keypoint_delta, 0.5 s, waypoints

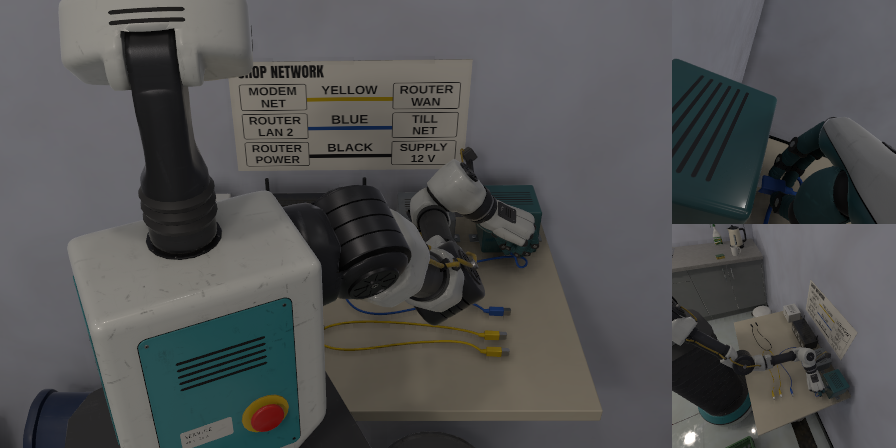R 322 955 1227, 12 97 23, 98 -8 -18, 7, tips 12 38 124, 23 59 126, 6 60 126, -10 43 56, -22 42 51. Base. Camera 994, -1 59 81, 100 2 0

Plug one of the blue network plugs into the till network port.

R504493510495503486482506488t506525489i498488495m499487494r500500500l501499501 B500500500
